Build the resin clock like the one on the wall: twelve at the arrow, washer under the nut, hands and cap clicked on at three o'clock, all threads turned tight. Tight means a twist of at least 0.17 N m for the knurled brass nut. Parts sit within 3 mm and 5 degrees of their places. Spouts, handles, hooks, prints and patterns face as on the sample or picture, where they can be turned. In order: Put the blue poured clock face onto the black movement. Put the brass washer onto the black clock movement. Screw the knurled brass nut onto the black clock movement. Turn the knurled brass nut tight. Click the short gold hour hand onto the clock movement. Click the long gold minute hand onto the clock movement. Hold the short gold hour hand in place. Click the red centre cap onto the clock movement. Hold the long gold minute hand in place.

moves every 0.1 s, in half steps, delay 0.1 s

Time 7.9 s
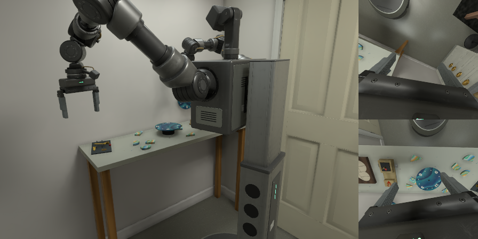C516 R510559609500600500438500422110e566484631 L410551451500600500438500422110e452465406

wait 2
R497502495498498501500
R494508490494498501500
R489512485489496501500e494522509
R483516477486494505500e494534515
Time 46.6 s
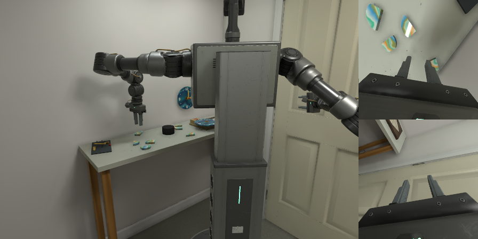C516 R675570582482517597496401517048e669564455 L430604593500600500427500568036e402509545

L394500453500496502500
L394500453500496502500
L393502451500496500500
L396510452500496500500
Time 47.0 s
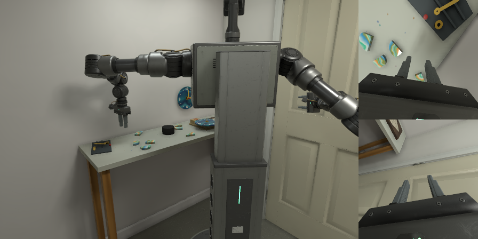C516 R675570582482517597496401517048e669564455 L408604583500600500425500566036e398511529

L402522453500496502500
L430544468
L457562481500498502500
L481564493
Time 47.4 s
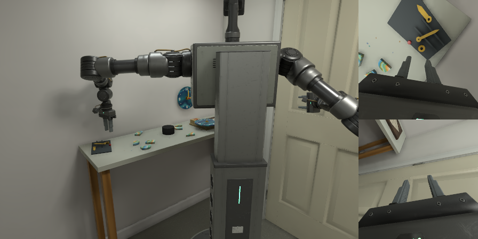C516 R675570582482517597496401517048e669564455 L390609574500600500423500564036e398513520

L494550499
L500528500
L502510499
hold
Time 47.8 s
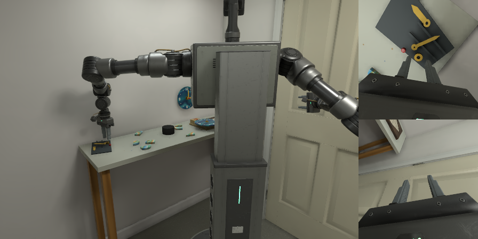C516 R675570582482517597496402517048e669564455 L387619573500600500423500564036e398514524

hold
hold
hold
L500506502
L500514502
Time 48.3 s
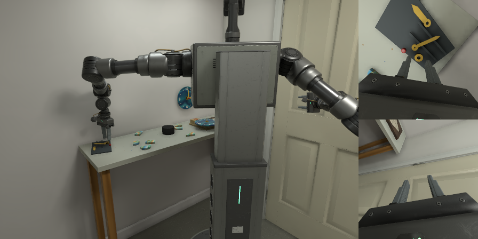C516 R675570582482517597496401517048e669564455 L387619573500600500423500564036e398514524

L500524502
L500528500
L500524500
L500516500
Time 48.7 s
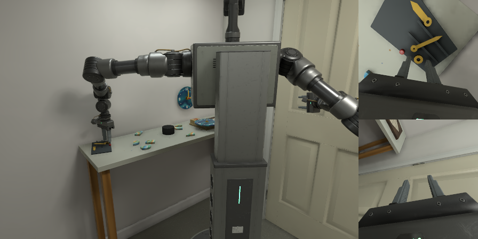C516 R675570582482517597496401517048e669564455 L387623574500600500423500564036e398515527

L500510500
L500506500
hold
hold
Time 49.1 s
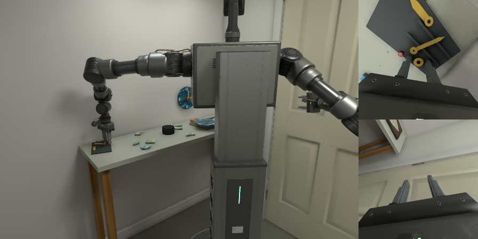C516 R675570582482517597496401517048e669564455 L387626574500600500423500564036e398516528

L500500500
hold
hold
L500500500500500500464
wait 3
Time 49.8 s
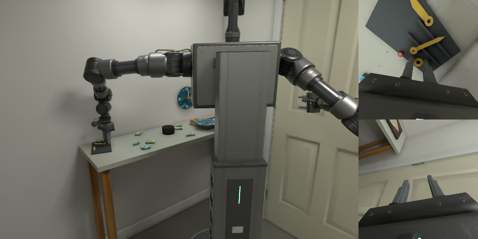C516 R675570582482517597496401517048e669564455 L387626574500600500423500564022e398516528

hold
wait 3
L500480500
L500456500
L506426501500494500500
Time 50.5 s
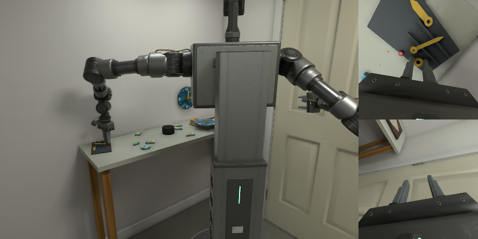C516 R675570582482517597496402517048e669564455 L387624574500600500423500564022e398516528

L515408506500488500500
L543412519500484500500
L572434532498484500500
L596462544498484500500
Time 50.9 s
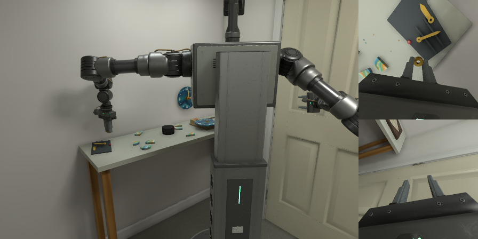C516 R675570582482517597496401517048e669564455 L393607576500600501418499557022e398513521

L607486551499482498500
L611498552500482498500
L609500550500482498500
Re502500500 L609498550500482500500e519492583
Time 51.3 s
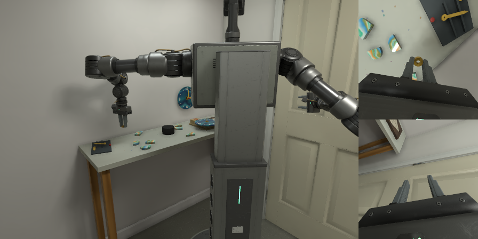C516 R675570582482517597496401517048e669564455 L414604586500600500412500547022e399512530

L609500550500482500500e525490591
L609498550500482498500e531490592
L609500550500482498500
L609500550500482498500
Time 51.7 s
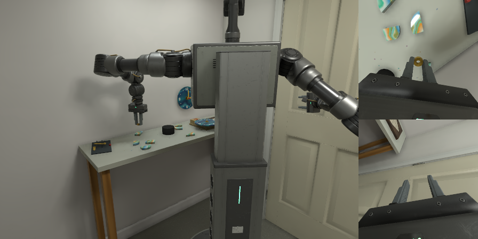C516 R675570582482517597496401517048e669564455 L438604597500600500406500534022e405511553

L609500550500482500500
L609498550500482500500e561498597
L609498550500482500500e567500597
L607498549500482498500e570500591
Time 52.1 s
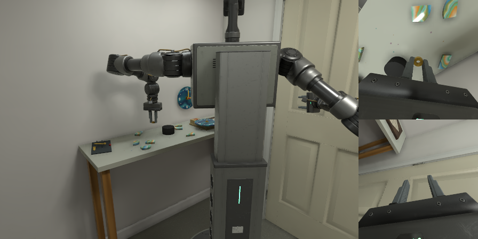C516 R675570582482517597496401517048e669564455 L457604606499600500403499523022e414511569

L607498549500482498500e576500585
L607500549500482498500
L609500550500482500500
L611498550500482500500
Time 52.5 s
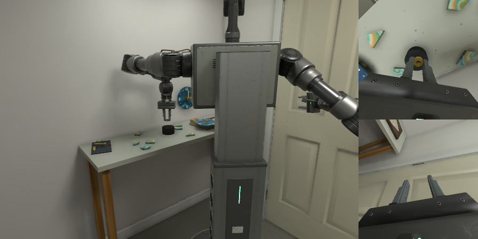C516 R675570582482517597496401517048e669564455 L479604616500600500401500511022e429511586

L609498550500484500500
L609500550500484500500e602504556
L609498550502482499500e604500552
L607498549502482500500
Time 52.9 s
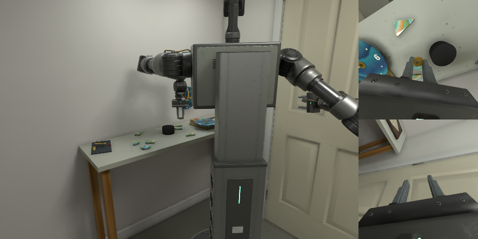C516 R675570582482517597496401517048e669564455 L501604627500600499400500499022e449513600

Re500496502 L609498550500482498500e612494538
L607502549500482500500e619490533
L607498551502482500500e622490524
L608498547502484500500
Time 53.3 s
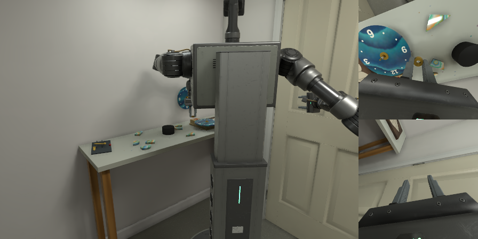C516 R675570582482517597496402517048e669564455 L523604637500600499401500486022e472512608

L602498546502484499500
L587504540500488498500
L567510531500492500500
L540518520502496500500
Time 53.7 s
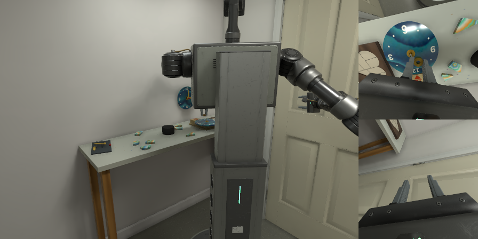C516 R675570582482517597496402517048e669564455 L542604646500600499403500476022e496513610

L518520509
L503514503
L500506500
hold
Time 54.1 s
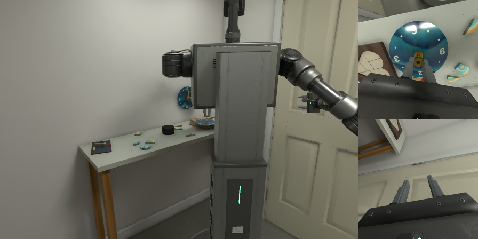C516 R675570582482517597496401517048e669564455 L546607647500600500403500475022e504516609

L500500500
hold
L498502500
L496506499
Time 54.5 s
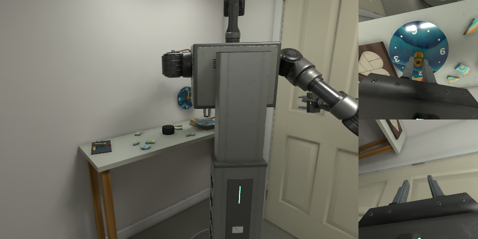C516 R675570582482517597496401517048e669564455 L546608648500600500403500475022e504517609

L498510500
L500512500
L500512500
L500512500
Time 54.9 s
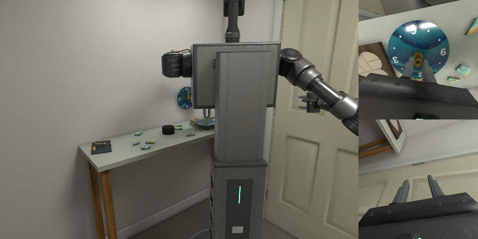C516 R675570582482517597496401517048e669564455 L546610648500600500403500475022e505518609

L498512500
L498512500
L498510500
L500508500
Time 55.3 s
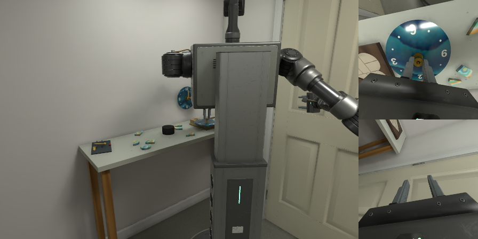C516 R675570582482517597496401517048e669564455 L546612647500600500403500475022e505520609

L500508500
L500506500
L500506500
L500506500
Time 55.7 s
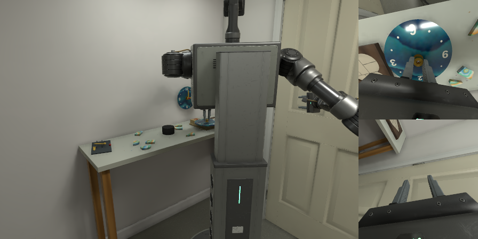C516 R675570582482517597496401517048e669564455 L546614647500600500403500475022e505521609

L500506500
L500504500
L500504500
L500504500
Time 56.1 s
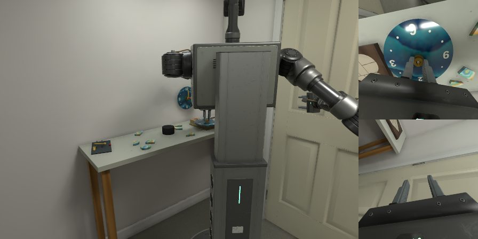C516 R675570582482517597496401517048e669564455 L546615648500600500403500475022e505522609

hold
L500502500
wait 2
L500502500500530500500
L500502500500562500500e502486500
